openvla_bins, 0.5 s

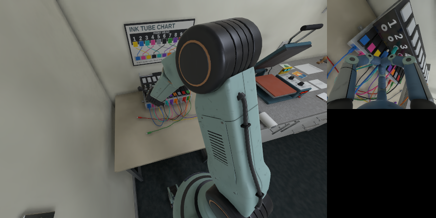R -64 -101 762, -11 -18 98, 81 -59 -1, 1, tips 0 -9 133, 5 3 131, -8 6 133. Base. Head -14 52. Camera 1556, 0 -62 -78

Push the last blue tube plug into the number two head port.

118 118 141 129 125 124 0 128 126 130 130 129 131 126 130 131 128 128 128 128 128
